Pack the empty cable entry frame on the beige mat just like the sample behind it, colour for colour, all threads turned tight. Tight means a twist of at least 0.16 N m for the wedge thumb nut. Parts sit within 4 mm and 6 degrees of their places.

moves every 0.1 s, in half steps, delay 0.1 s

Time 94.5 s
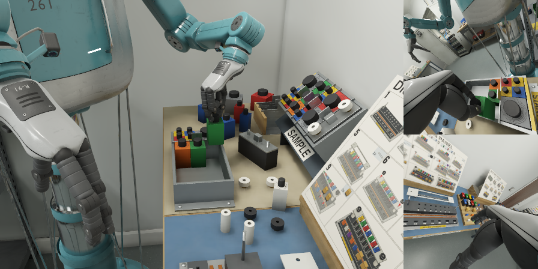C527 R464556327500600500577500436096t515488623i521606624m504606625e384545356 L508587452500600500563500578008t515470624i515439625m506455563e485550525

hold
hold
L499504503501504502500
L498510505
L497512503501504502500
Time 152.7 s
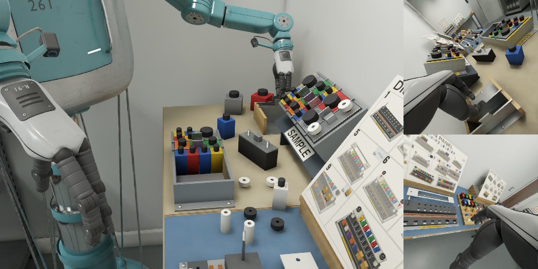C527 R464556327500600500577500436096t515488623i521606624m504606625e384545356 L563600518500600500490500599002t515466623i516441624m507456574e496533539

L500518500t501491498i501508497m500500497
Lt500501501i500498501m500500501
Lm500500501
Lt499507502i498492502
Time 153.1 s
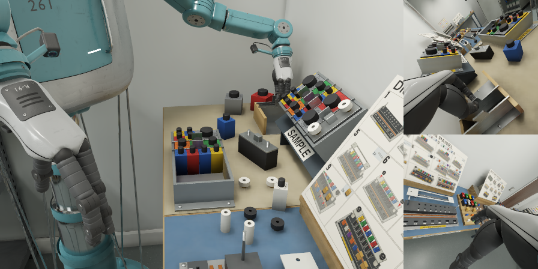C527 R464556327500600500577500436096t515488623i521606624m504606625e384545356 L563603518500600500490500599000t516462623i517445623m506456572e497534537

Lt500503501i499497501
Li500499500
Lt500494500i501506500
Li501507500
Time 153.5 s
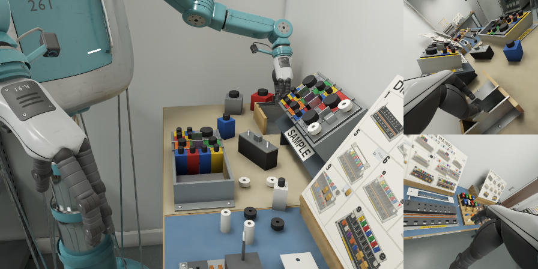C527 R464556327500600500577500436096t515488623i521606624m504606625e384545356 L563603518500600500490500599005t515468625i515438626m506456574e497534538

Lt500494500
Lt500495500i501507500
L500490500t500495500
L500462500t500498499
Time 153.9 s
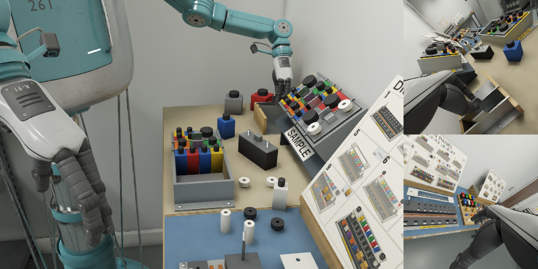C527 R464556327500600500577500436096t515488623i521606624m504606625e384545356 L563603518500600500490500599000t515461625i516446626m506456574e497534538

L500430500t501494497i501507497m500500498
L500404500t501493497m500500497
L491404488t501491497i501508497m500500497
L472428460498502501500i501507498m500500497
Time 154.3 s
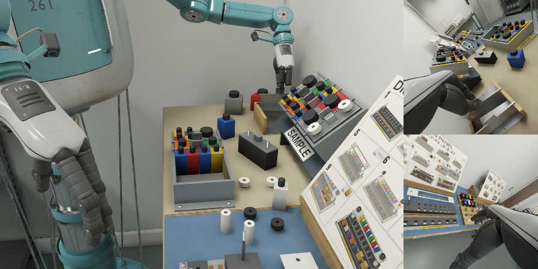C527 R464556327500600500577500436096t515488623i521606624m504606625e384545356 L563587518501600500490500599000t515461624i517447625m506456572e493529546

L451458435498504501500t501492498m500500497
L437482419499506503500i501508498m500500497
L435494414500506500500
L434500412498506501500m500500497
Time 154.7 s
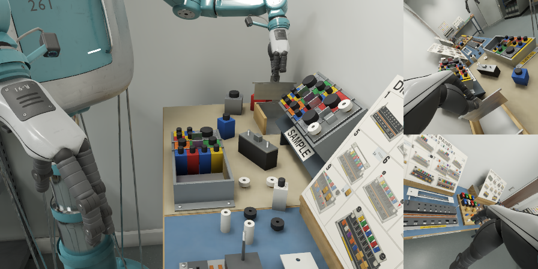C527 R464556327500600500577500436096t515488623i521606624m504606625e384545356 L554579506500600500492500600000t515460624i517447626m506456569e488531549

L432500413498506501500
L431500411498506501500
L433500410500506500500m500499498
L434498412500506500500
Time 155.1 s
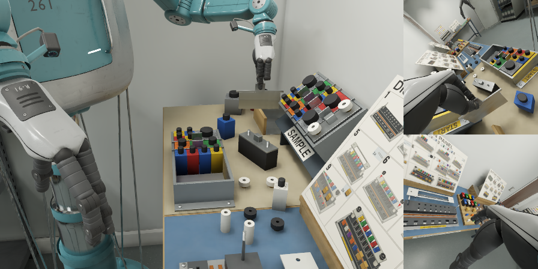C527 R464556327500600500577500436096t515488623i521606624m504606625e384545356 L540580487500600500496500600000t515461625i516447626m506456566e482535549

L434498412498506501500
L434500412498506501500
L434500412498506501500e499530464
L432500413498506501500e499534458
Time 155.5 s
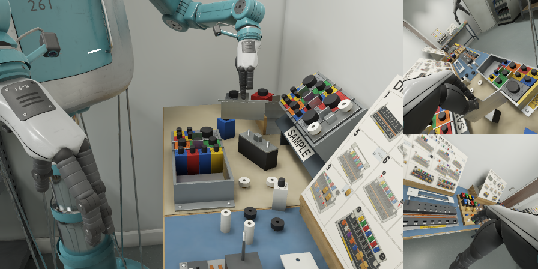C527 R464556327500600500577500436096t515488623i521606624m504606625e384545356 L524580466500600501501499600000t515461625i516447626m506455564e482541543

L432498413e501536452
L434498412500504500500e503536445
L434500412500506500500e502536437
L434502412498506501500e497536431
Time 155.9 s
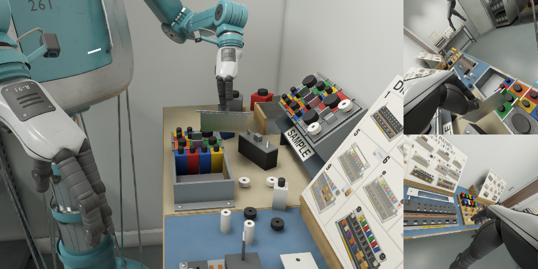C527 R464556327500600500577500436096t515488623i521606624m504606625e384545356 L512579450500600500504500600000t515461625i516447626m506455564e482547535

L439510420498506501500e491534437
L457528444e485526456
L476538471e483518479
L491526488e487508494
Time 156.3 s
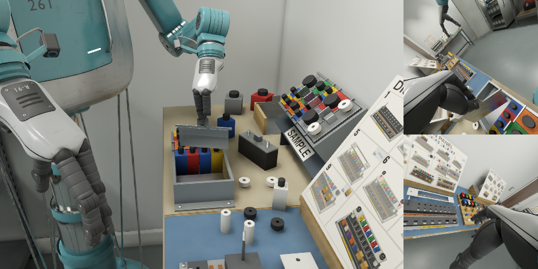C527 R464556327500600500577500436096t515488623i521606624m504606625e384545356 L500582434500600500507500600000t515461625i516447626m506455564e481554522

hold
hold
hold
hold
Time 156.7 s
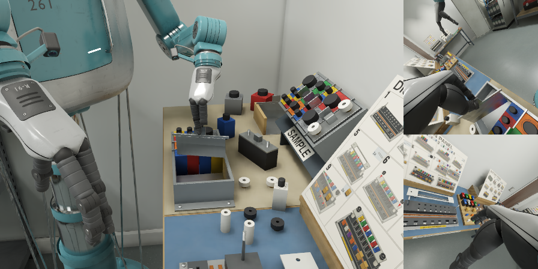C527 R464556327500600500577500436096t515488623i521606624m504606625e384545356 L498586432500600500508500600000t515461625i516447626m506455564e479555521

hold
hold
L497506499
L496512495
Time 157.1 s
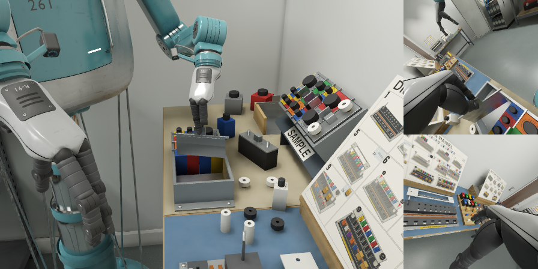C527 R464556327500600500577500436096t515488623i521606624m504606625e384545356 L498586432500600500508500600000t515461625i516447626m506455564e479555521

L498516494
L499518498
L500522500
L501526502500498500500
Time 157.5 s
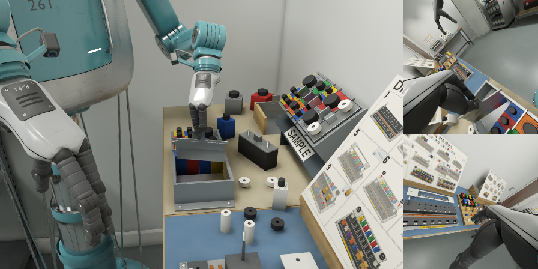C527 R464556327500600500577500436096t515488623i521606624m504606625e384545356 L498589432500600500508500600000t515461625i516447626m506455564e478555521

L500530511500484500500
L499536520500470500500
L499536524500462500500
L499534524499464498500
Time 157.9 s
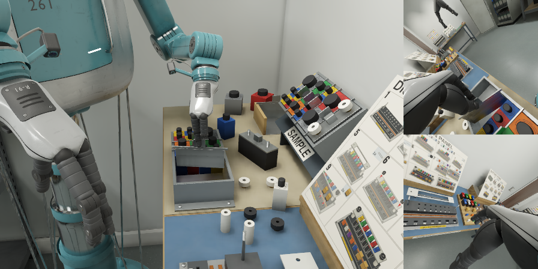C527 R464556327500600500577500436096t515488623i521606624m504606625e384545356 L498596434500600500493500600000t515461625i516447626m506455564e470557524

L500528522499476498500
L499522520
L501516513
L500510506
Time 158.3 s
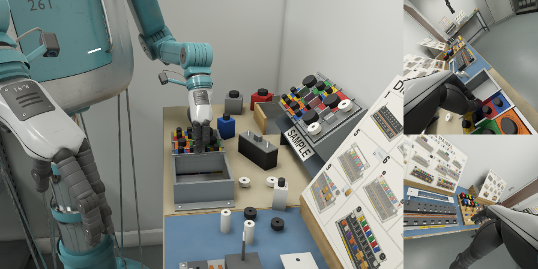C527 R464556327500600500577500436096t515488623i521606624m504606625e384545356 L498602438500600500479500598000t515461625i516447626m506455564e464557527

L499504503
hold
L500500500
hold
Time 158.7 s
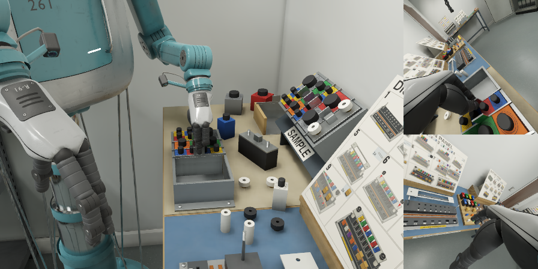C527 R464556327500600500577500436096t515488623i521606624m504606625e384545356 L498603439500600500479500598000t515461625i516447626m506455564e464557528

Lt502494498i501506498
Lt500498499i500502499
Lt500501500i500499500
Lt500501500i500499500
Lt500502500i500498500
Lt500502500i500498500
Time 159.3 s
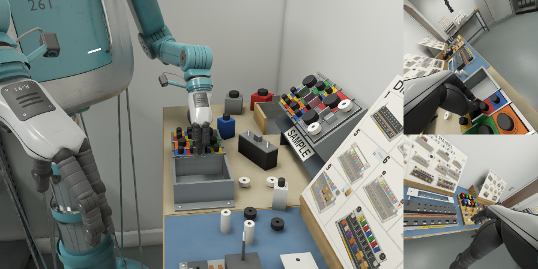C527 R464556327500600500577500436096t515488623i521606624m504606625e384545356 L498603439500600500479500598000t515462625i516446626m506455564e464557528

Lt500505500i499494500m500500502
Lt500503500i499495500m500501505
Lt500501500i499497500m500500504
Lm500501506
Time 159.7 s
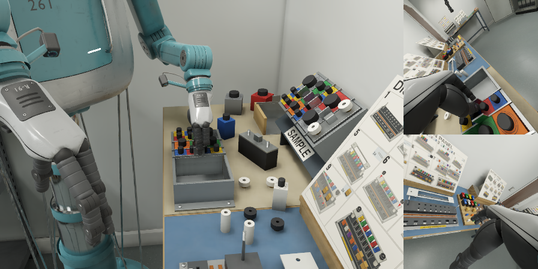C527 R464556327500600500577500436096t515488623i521606624m504606625e384545356 L498603439500600500479500598002t515466625i516441626m507456568e464557528

L501496502m500501505
L503472507500498500500e499500503
L505450518500494500500
L511458541501480502500m500500501
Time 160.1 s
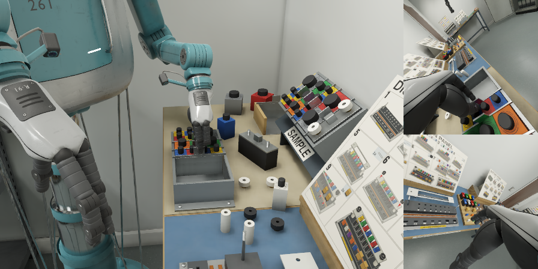C527 R464556327500600500577500436096t515488623i521606624m504606625e384545356 L498601440500600500479500598002t515465625i516441626m507457573e464557528

L519480566501468502500
L522496579500462500500
L523500583500460500500
L523500583502460499500
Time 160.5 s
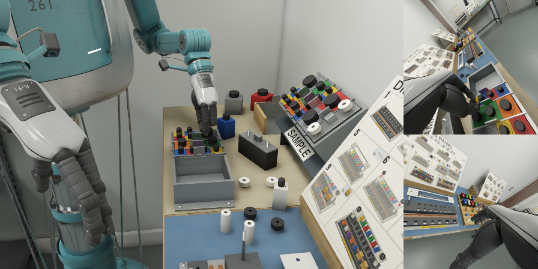C527 R464556327500600500577500436096t515488623i521606624m504606625e384545356 L502595454500600499457500590001t515465625i516441626m507457574e455552539

L525500582502460499500
L525500582502460499500e438482522
L523500583500460500500
L524502585502460499500
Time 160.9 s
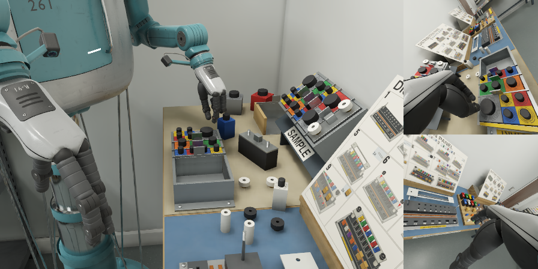C527 R464556327500600500577500436096t515488623i521606624m504606625e384545356 L507595469500600500435500576001t515465625i516441626m507457574e446549544

L524502585502460499500
L525500582500460500500
L525500582500460500500
L525500582502460499500
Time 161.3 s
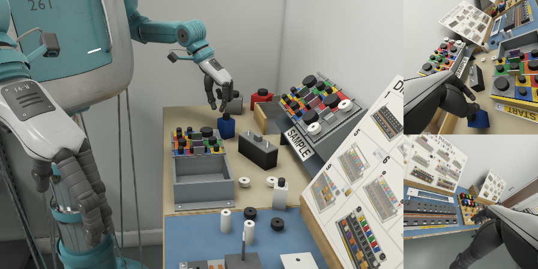C527 R464556327500600500577500436096t515488623i521606624m504606625e384545356 L512595487500600499416500554001t515465625i516441626m507457574e435546546

L523502583502460499500
L523500583502460499500
L523500583502460499500
L523500583502460499500
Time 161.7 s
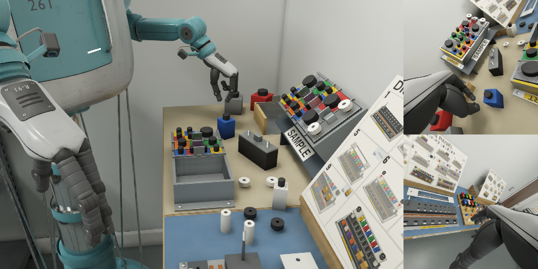C527 R464556327500600500577500436096t515488623i521606624m504606625e384545356 L517595507500600500403500524001t515465625i516441626m507457574e428545544

L525500582500460500500e500496506
L525500582500460500500e506494510
L526500584502460499500e509502501
L525500582502460499500e509512490
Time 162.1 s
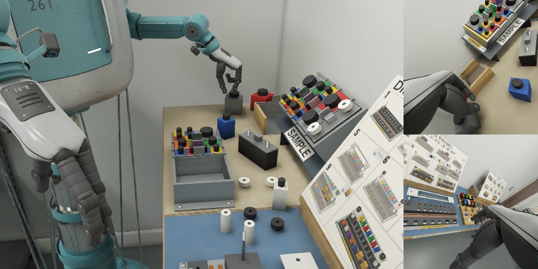C527 R464556327500600500577500436096t515488623i521606624m504606625e384545356 L523595525500600499400500495001t515465625i516441626m507457574e429544545

L522502579502460499500e513516489
L519512566502468499500
L514520548500476500500
L508516527500488500500
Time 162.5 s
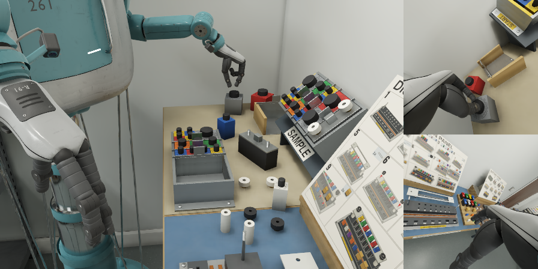C527 R464556327500600500577500436096t515488623i521606624m504606625e384545356 L527596539500600500404500472001t515465625i516441626m507457574e431547543

L504506509502496499500
hold
L499500498
hold
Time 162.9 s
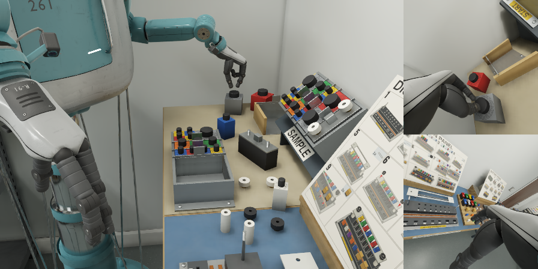C527 R464556327500600500577500436096t515488623i521606624m504606625e384545356 L528598542500600500406500466001t515465625i516441626m507457574e432548542

hold
L500502500t500504500i499496500
L500506500t500510500i499491500
L502508499t500515500i499485500
L501506497t500515500i500485500
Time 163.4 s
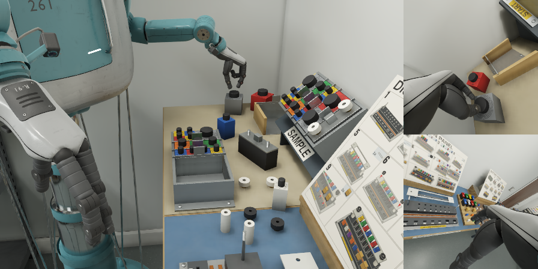C527 R464556327500600500577500436096t515488623i521606624m504606625e384545356 L528599542500600500406500466010t515471625i515436626m507457574e432548542

L499506498i500490499
L500506500500498500500
L500508500
L500510500i500499500
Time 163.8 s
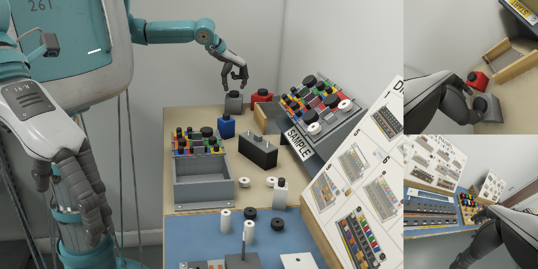C527 R464556327500600500577500436096t515488623i521606624m504606625e384545356 L528600542500600500406500465028t515483625i515423625m507457574e432549541

L500520500
L500528500e503498503
L500522500e503494507
Le502496506
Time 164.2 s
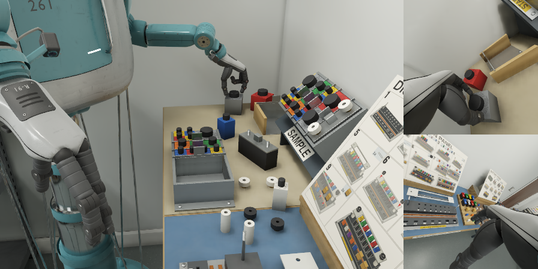C527 R464556327500600500577500436096t515488623i521606624m504606625e384545356 L528604542500600500406500465029t515484625i515423625m507457574e432549541

hold
hold
Lt500496500i500503500
Lt500494500i500505500
Lt500494500
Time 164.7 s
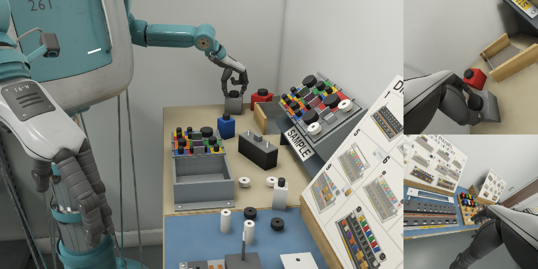C527 R464556327500600500577500436096t515488623i521606624m504606625e384545356 L528605542500600500406500465027t515482625i515424625m507457574e433548541

Lt500494499i500505500
Lt500495499i500505500
Lt501500500i500505500
Lt501497500i501503500
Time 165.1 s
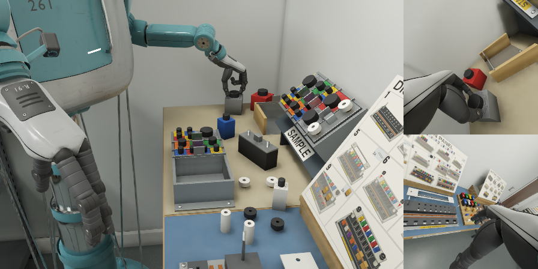C527 R464556327500600500577500436096t515488623i521606624m504606625e384545356 L528605542500600500406500465019t515477624i515429625m507457574e432548541

Lt501488497i501511497m500500498
Lt502478494i503519494m500500497
Lt502476493i503521493m500500497
L500494500t502476493i503522493m500500497
